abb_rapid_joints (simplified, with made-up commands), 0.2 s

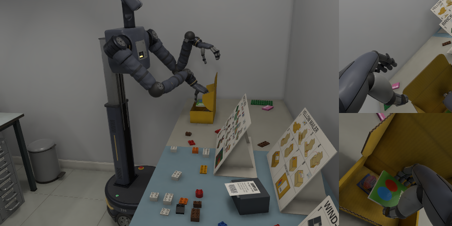R joints 39 -7 -73 81 2 -83 67, 471 159 114, 0 0 -100, 99 14 0, 71, tips 16 5 125, 21 90 125, 4 91 125, -12 89 122, -28 88 109. L joints 27 28 -4 134 30 -95 17, 514 223 387, 34 -6 -94, -92 18 -34, 72, tips 15 -4 125, 21 -91 125, 4 -91 125, -13 -91 122, -27 -93 108. Torso joints 830. Base. Camera 942 -1592 726, -36 86 -36, 93 36 -5
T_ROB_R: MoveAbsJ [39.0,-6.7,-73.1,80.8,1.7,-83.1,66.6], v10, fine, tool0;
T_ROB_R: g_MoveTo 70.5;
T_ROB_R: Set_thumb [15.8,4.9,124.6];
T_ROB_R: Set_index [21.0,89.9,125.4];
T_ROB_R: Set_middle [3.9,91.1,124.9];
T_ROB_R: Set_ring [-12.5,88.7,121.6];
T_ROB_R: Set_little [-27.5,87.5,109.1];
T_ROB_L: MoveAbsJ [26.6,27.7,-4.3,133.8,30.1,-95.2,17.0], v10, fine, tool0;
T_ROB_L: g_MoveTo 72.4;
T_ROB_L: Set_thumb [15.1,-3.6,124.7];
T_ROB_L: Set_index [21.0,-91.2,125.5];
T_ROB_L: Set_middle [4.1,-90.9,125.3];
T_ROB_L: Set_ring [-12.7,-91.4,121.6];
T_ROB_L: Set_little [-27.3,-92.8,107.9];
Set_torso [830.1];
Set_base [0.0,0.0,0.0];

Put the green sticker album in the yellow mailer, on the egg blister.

T_ROB_R: MoveAbsJ [41.6,-7.0,-77.8,74.6,4.4,-78.0,71.2], v150, fine, tool0;
T_ROB_R: g_MoveTo 55.7;
T_ROB_R: Set_thumb [16.7,19.9,124.5];
T_ROB_R: Set_index [20.7,80.4,125.9];
T_ROB_R: Set_middle [3.9,88.2,124.8];
T_ROB_R: Set_ring [-12.5,87.4,121.6];
T_ROB_R: Set_little [-27.5,88.2,109.2];
T_ROB_L: MoveAbsJ [26.5,27.7,-4.3,133.7,30.1,-95.1,16.9], v10, fine, tool0;
T_ROB_L: Set_thumb [15.2,-3.3,124.7];
T_ROB_L: Set_index [20.9,-91.2,125.5];
T_ROB_L: Set_middle [4.1,-91.5,125.3];
T_ROB_L: Set_ring [-12.7,-91.7,121.6];
T_ROB_L: Set_little [-27.3,-92.8,108.2];
